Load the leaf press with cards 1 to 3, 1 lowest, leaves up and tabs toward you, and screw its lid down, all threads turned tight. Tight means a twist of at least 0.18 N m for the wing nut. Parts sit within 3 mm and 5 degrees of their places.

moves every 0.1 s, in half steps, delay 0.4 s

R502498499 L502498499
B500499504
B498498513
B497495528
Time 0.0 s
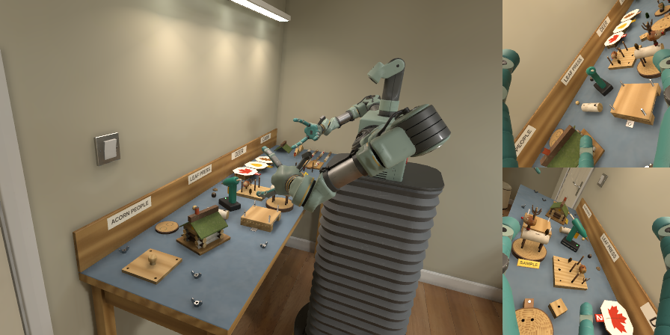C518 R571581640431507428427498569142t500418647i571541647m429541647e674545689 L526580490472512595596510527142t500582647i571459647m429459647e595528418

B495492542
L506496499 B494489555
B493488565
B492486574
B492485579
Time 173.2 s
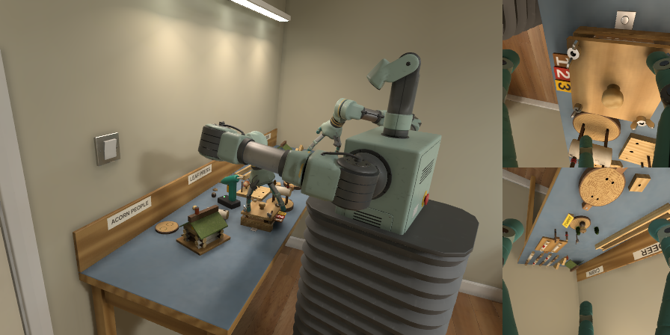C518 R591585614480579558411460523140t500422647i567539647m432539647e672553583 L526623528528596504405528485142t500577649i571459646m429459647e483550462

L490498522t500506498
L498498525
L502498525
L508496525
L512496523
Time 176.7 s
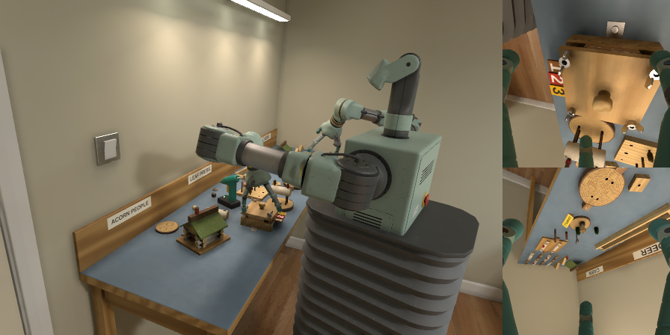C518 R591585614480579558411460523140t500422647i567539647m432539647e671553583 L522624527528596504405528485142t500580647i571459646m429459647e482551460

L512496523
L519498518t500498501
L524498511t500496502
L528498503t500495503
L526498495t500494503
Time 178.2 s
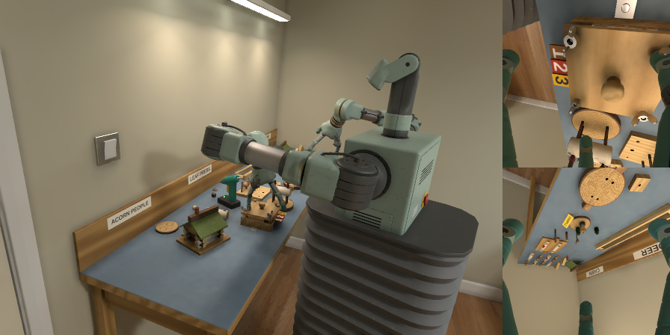C518 R591585614480579558411460523140t500422647i567539647m432539647e672553583 L527624531527596504405528485142t500579648i571459646m429459647e485551465

L475498498t500507497e499498498
L479498507
L485498515t500506498
L492496523
L498496527
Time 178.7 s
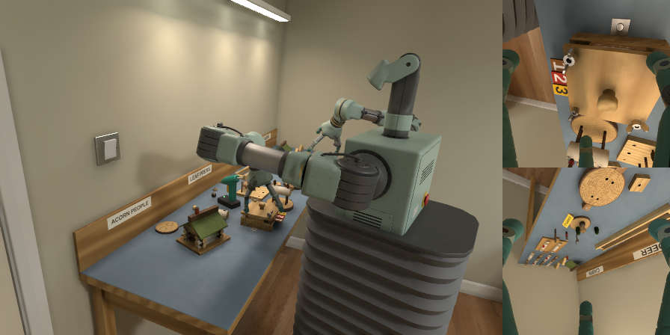C518 R591585614480579558411460523140t500422647i567539647m432539647e671553583 L524624527528596504405528485142t500577648i571459646m429459647e483551460

L505496526
L508496525
L514496522t500499500
L517496519
L520496515t500495502
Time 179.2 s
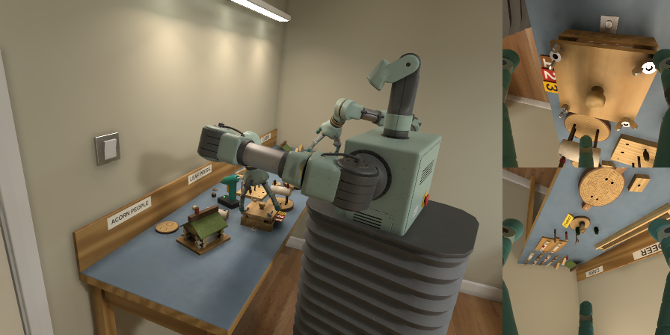C518 R591585614480579558411460523140t500422647i567539647m432539647e671553583 L521624530528596504405528484142t500583646i571459646m429459647e484551462

L519496509
Lt500491504
Lt500489505
Lt500487505
Lt500486506
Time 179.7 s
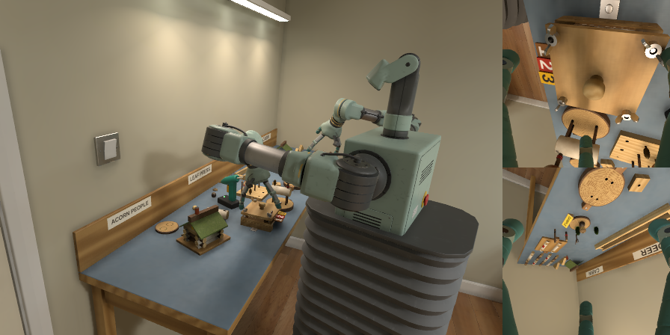C518 R591585614480579558411460523140t500422647i567539647m432539647e672554583 L522624534527596504405527483142t500589644i571459646m429459647e486551466

Lt500485506
L502494499t500485506
L489494496t500484506
L483480492501500497500t500484506
L485458491502498499500t500486505
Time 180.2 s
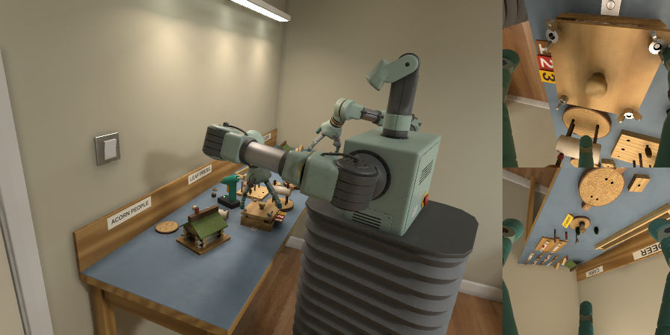C518 R591585614480579558411460523140t500422647i567539647m432539647e672554583 L523624535527596504405527483142t500588644i571459646m429459647e487551467

L493448494500488500500
L500456496499476503500t500493502
L502474495497464503500t500502499
L504484494496458506500t500509497
L504488494496454506500t500510496
